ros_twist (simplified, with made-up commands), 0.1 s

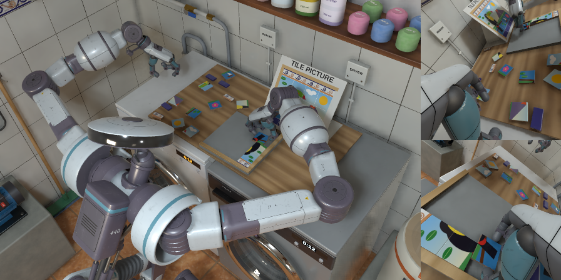R 708 -64 46, 2 -16 -99, -5 99 -16, 37, tips 22 19 142, 23 98 144, 9 54 90. L 664 464 145, 0 1 -100, -65 76 0, 37, tips 23 -18 142, 23 -98 144, 8 -54 93. Base. Camera -248 -791 1314, 46 51 -73, 68 -73 -8

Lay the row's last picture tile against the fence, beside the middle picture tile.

right_twist: {linear: {x: -0.008, y: -0.063, z: 0.001}, angular: {x: -0.03, y: 0.01, z: 0.00}}
right_gripper: {position: 0.037}
right_thumb: {thumb_x: 0.000, thumb_y: 0.000, thumb_z: 0.000}
right_index: {index_x: 0.000, index_y: 0.000, index_z: 0.000}
right_middle: {middle_x: 0.000, middle_y: 0.000, middle_z: 0.000}
left_twist: {linear: {x: 0.000, y: 0.000, z: 0.000}, angular: {x: 0.00, y: 0.00, z: 0.00}}
left_gripper: {position: 0.037}
left_thumb: {thumb_x: 0.000, thumb_y: 0.000, thumb_z: 0.000}
left_index: {index_x: 0.000, index_y: 0.000, index_z: 0.000}
left_middle: {middle_x: 0.000, middle_y: 0.000, middle_z: 0.000}
cmd_vel: {linear: {x: 0.000, y: 0.000}, angular: {z: 0.00}}
